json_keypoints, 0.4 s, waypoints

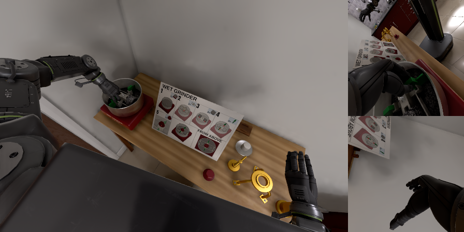R 328 -328 304, 79 -46 -40, 61 61 51, 81, tips 13 -10 103, 18 89 104, 3 90 105, -11 90 102, -24 88 86. L 453 472 190, 12 12 -99, 22 97 14, 7, tips 13 -29 105, 21 -48 106, 5 -49 105, -8 -36 47, -18 -35 43. Base. Head 19 59. Camera 116 23 782, 49 16 -86, 32 -95 0
{"right": {"points": [233.1, -273.3, 352.7, 297.5, -358.7, 278.7, 358.9, -297.8, 330.2], "thumb": [12.6, -10.4, 103.3], "index": [17.7, 89.0, 104.3], "middle": [3.3, 89.6, 105.3], "ring": [-10.5, 89.9, 102.2], "little": [-23.6, 87.9, 85.7]}, "left": {"points": [438.6, 457.8, 308.6, 455.6, 485.2, 192.2, 449.7, 458.7, 188.3], "thumb": [13.1, -28.6, 104.7], "index": [21.2, -48.3, 106.0], "middle": [4.8, -49.1, 105.2], "ring": [-8.1, -36.4, 46.6], "little": [-18.5, -35.4, 42.8]}, "base": [0.0, 0.0, 0.000], "head": [0.323, 1.028]}

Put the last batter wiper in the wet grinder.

{"right": {"points": [233.0, -273.3, 352.7, 297.5, -358.7, 278.7, 358.8, -297.7, 330.2], "thumb": [12.5, -10.3, 103.3], "index": [17.8, 89.0, 104.3], "ring": [-10.6, 89.9, 102.2]}, "left": {"points": [441.5, 466.3, 307.0, 457.8, 482.6, 188.8, 453.8, 463.1, 187.3], "thumb": [15.2, -47.5, 97.8], "index": [18.3, -37.1, 101.8], "middle": [4.6, -41.9, 101.6], "ring": [-8.2, -36.0, 46.7], "little": [-18.2, -35.5, 42.9]}, "base": [0.0, -0.1, 0.001], "head": [0.324, 1.026]}
